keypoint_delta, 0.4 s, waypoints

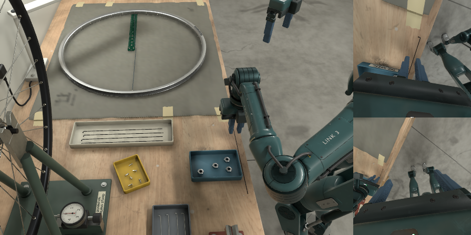R 322 532 881, 0 100 0, 68 0 74, 110. L 190 750 654, 0 100 0, 100 0 9, 16. Camera 796, 0 73 68, 100 0 0

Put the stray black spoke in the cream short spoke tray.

R500500499 L504513508500500497500500500
